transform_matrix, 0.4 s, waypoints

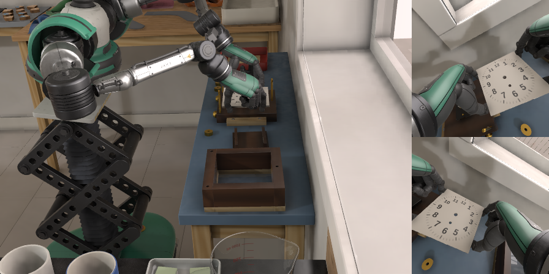R 537 -246 969, 1 24 -97, 100 0 1, 48, tips 13 4 123, 14 89 124, 6 44 74, -10 40 66, -22 39 59. L 535 -109 967, 1 -23 -97, -100 -2 0, 47, tips 13 -5 122, 15 -89 124, 6 -44 74, -10 -40 66, -21 -40 59. Base. Camera 562 -1502 1552, -10 88 -47, 99 8 -7
right matrix: -0.003 1.000 0.005 0.537 0.971 0.002 0.239 -0.246 0.239 0.006 -0.971 0.969; gripper: 0.048; thumb: 0.013 0.004 0.123; index: 0.014 0.089 0.124; middle: 0.006 0.044 0.074; ring: -0.010 0.040 0.066; little: -0.022 0.039 0.059
left matrix: 0.019 -1.000 0.008 0.535 -0.973 -0.020 -0.231 -0.109 0.231 -0.003 -0.973 0.967; gripper: 0.047; thumb: 0.013 -0.005 0.122; index: 0.015 -0.089 0.124; middle: 0.006 -0.044 0.074; ring: -0.010 -0.040 0.066; little: -0.021 -0.040 0.059
base: 0.000 0.000 0.000

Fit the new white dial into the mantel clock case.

right matrix: 0.007 1.000 0.004 0.534 0.969 -0.008 0.248 -0.140 0.248 0.002 -0.969 0.973; gripper: 0.046; thumb: 0.015 0.005 0.124; index: 0.018 0.088 0.125; middle: 0.006 0.044 0.075
left matrix: -0.009 -1.000 -0.004 0.535 -0.972 0.009 -0.237 -0.014 0.237 0.002 -0.972 0.971; thumb: 0.017 -0.005 0.123; index: 0.019 -0.089 0.125; ring: -0.010 -0.040 0.067
base: 0.000 0.000 -0.001
